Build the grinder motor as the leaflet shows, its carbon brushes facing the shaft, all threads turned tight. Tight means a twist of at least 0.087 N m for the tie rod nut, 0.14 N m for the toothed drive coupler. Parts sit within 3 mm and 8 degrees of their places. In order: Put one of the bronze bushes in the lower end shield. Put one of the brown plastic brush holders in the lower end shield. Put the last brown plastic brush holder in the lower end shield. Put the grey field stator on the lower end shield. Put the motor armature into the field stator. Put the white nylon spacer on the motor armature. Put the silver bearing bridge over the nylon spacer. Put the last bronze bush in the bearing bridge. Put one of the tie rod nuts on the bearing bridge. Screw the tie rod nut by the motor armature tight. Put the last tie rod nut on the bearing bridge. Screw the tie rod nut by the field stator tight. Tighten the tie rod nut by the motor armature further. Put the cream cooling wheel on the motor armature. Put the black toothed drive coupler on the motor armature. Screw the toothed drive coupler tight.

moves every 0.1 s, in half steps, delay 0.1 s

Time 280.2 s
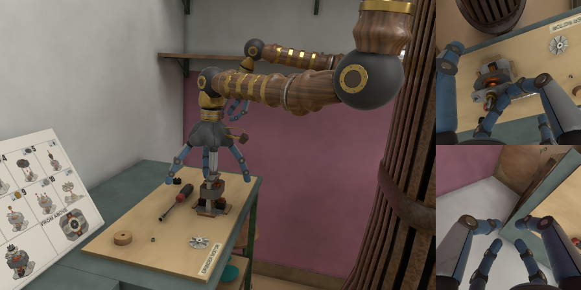C516 R511553570467591526450507414044t500468679i532500679m500531679r469500679e634496521 L497583464500600500516500401003t500512663i616500677m495489663r384500677e566503385

hold
hold
Lt499486488m509522479
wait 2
Lt499486488m510522479
Lt499486488
Lt499486488m511522479
Lt499486488
Lt498486488
Lt498486488
Lt498486488m511522479
Lt498486488
Lt498486489
Lt498486489m512522479
Lt498486489
Lt498486488
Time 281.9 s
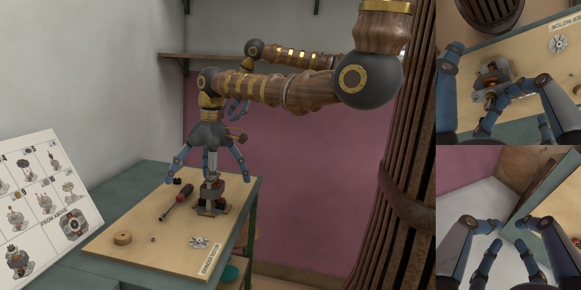C516 R511553570467591526450507414044t500468679i532500679m500531679r469500679e634496521 L497583464500600500516500401003t500512664i616500677m497489663r385500677e565503385

Lt498486488
Lt498486488
L504500496500498500500t499491493m507514488
L504500496500494500500t500498499m501503498
L504500496500476500500t500501500m500499500
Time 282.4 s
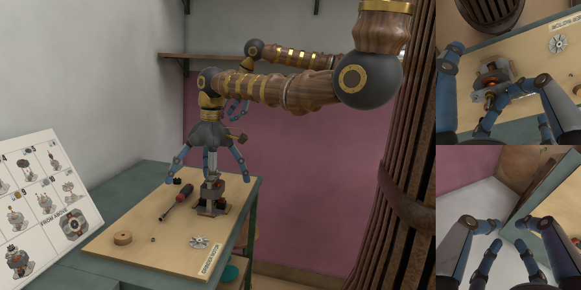C516 R511553570467591526450507414044t500468679i532500679m500531679r469500679e634496521 L497583464500600500517500401003t500512664i616500677m498489663r385500677e565503385

L504500498500442500500t500502500m500498500
L504500498502414500500t500503500m500497500
L502498498502404502500t500503500m500497500
L500498496500404502500t500504500i510500495m501495500r490500495
L500498498500404500500i517500491m502496500r483500491
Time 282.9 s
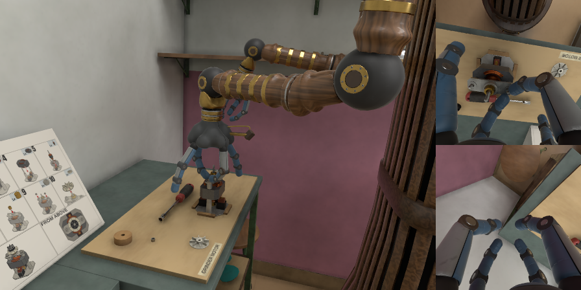C516 R511553570467591526450507414044t500468679i532500679m500531679r469500679e634496521 L498584464499600500574501433010t500515664i616500677m497486663r384500677e566503385

L500498498502412500500t500501499i521500487r483500490
L500498498502446500500t500500499i518500487r484500490
L502500496500482500500i513500490r487500491
L502500496500498500500i508500493r490500492
Li504500496r494500495
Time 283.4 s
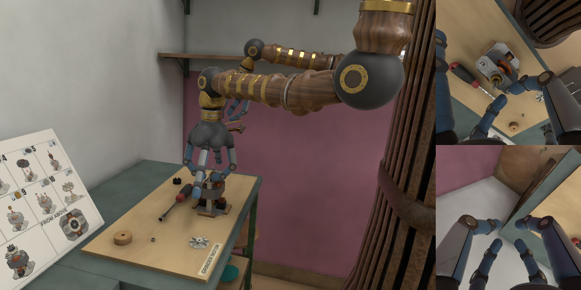C516 R511553570467591526450507414044t500468679i532500679m500531679r469500679e634496521 L498584463499600499598500479015t500517663i643500660m499483663r359500662e566503385

L500498498t500497500i503500498m501503500
Lt500495500m501506500
Lt500495500
Lm500506499
Lt500500499m500506499
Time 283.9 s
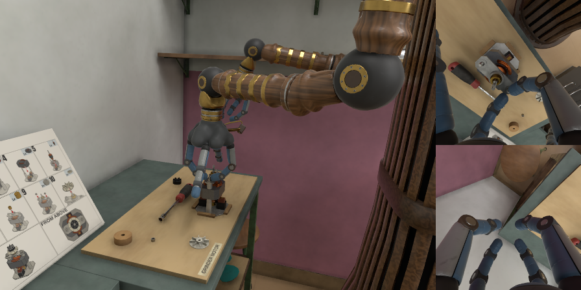C516 R511553570467591526450507414044t500468679i532500679m500531679r469500679e634496521 L498583464499600500598500479005t500513664i646500657m500488663r354500658e566503385

Lt500501499m500506499
L500500498500504500500t500495497i498500502m500505496r501500501
L502500498500530500500t500489493i494500505m500512489r504500504
L502500498500556500500t500484488i493500506m500518482r508500507
L500500496500568500500i492500506m501520481r509500507
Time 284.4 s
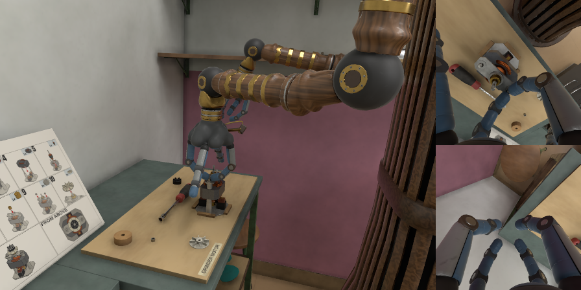C516 R511553570467591526450507414044t500468679i532500679m500531679r469500679e634496521 L498583464499600500593500464004t500513664i642500661m499490664r357500660e566503385

L500500496500570500500i492500506r508500507
L500500496500570500500i492500506r508500506
L500500496500570500500i492500505m504521481r508500505
L500500496500570500500i492500505m505521481r508500505
L500500496500566500500i492500505
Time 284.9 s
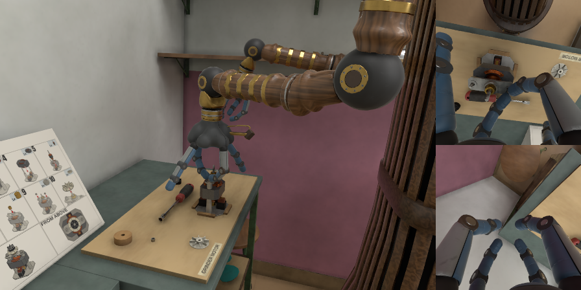C516 R511553570467591526450507414044t500468679i532500679m500531679r469500679e634496521 L497584464499600500546500411003t500512663i629500670m497490663r372500671e566503385

L502500496500550500500i492500505r506500504
L502500496500532500500i492500504r506500503
L502500496500520500500
L502500496500514500500i496500502m507521480
Li496500502r503500501
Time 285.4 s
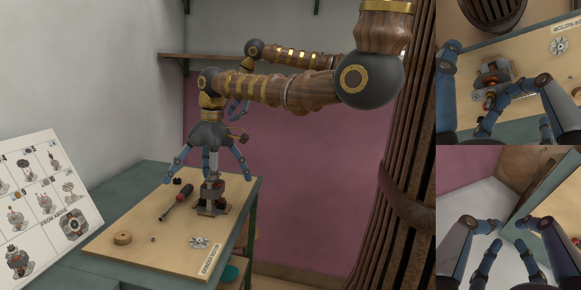C516 R511553570467591526450507414044t500468679i532500679m500531679r469500679e634496521 L497583464500600500517500401003t500512663i619500676m496490663r379500675e566503385

Lr504500502
hold
Lt499486489i499500500m508521480r503500501
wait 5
Lt499487489m509522480
Lt499487489
Lt499487489
Lt498487489m509522480
Lt498487489
Lt499487489m510522480
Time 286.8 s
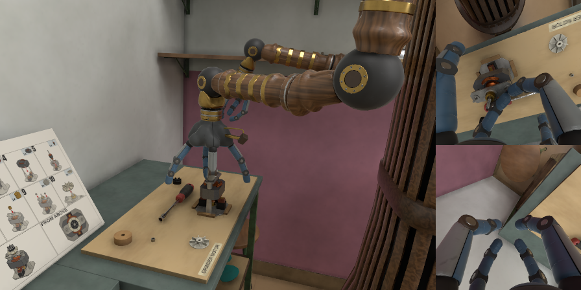C516 R511553570467591526450507414044t500468679i532500679m500531679r469500679e634496521 L497583464499600500516500401003t500512663i615500677m497490664r384500677e566503385

Lt499487489
Lt498487489m510522479
Lt498487489
Lt498487489
Lt498487489
Lt498487489
Lt499490492m504517485
L506500496500494500500t500496497m503506495
L506500496500484500500t500501500m500499500
L504500498500452500500t500502500
L504500498500422500500t500503500m500498500
L502498498500410500500t500503500m500497500
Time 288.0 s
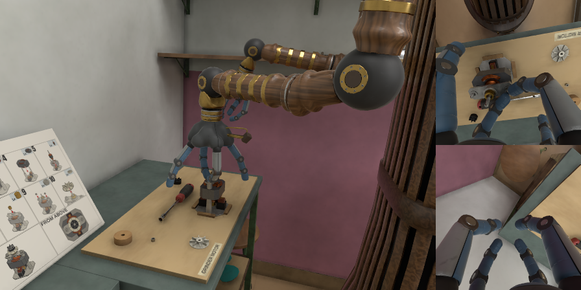C516 R511553570467591526450507414044t500468679i532500679m500531679r469500679e634496521 L498584464499600500548500412006t500514663i615500677m497488663r384500677e566503385

L500498498502408500500t500504500i513500494m501494500r487500494
L500498498502408500500t500502500i517500491m502495500r480500489
L502498498500408500500i520500487r481500488
L502498498500408500500i515500490m502499500r486500490
L500500496502408500500i513500490r489500491
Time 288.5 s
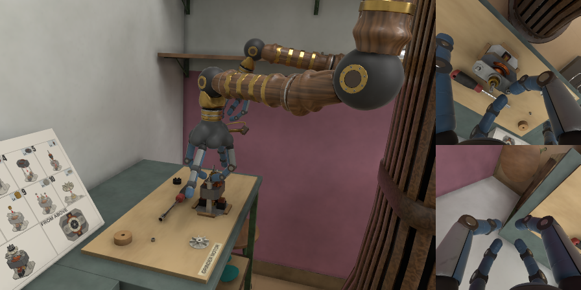C516 R511553570467591526450507414044t500468679i532500679m500531679r469500679e634496521 L498583464500600500598500481015t500517663i637500665m499483663r363500665e566503385

L500500496502408500500i508500493r492500493
L502498498500408500500r495500496
L502498498500410502500i505500496r497500498
L500498498500416502500i505500496
L502500498502448500500
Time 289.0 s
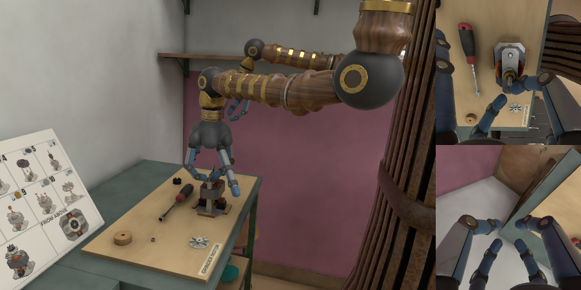C516 R511553570467591526450507414044t500468679i532500679m500531679r469500679e634496521 L497583464499600499578501562014t500517663i643500661m500483663r354500657e566503385

L502500498502482500500i503500497
hold
hold
Lt500497500m500503500
Lt500495500m500506500
Lt500495500
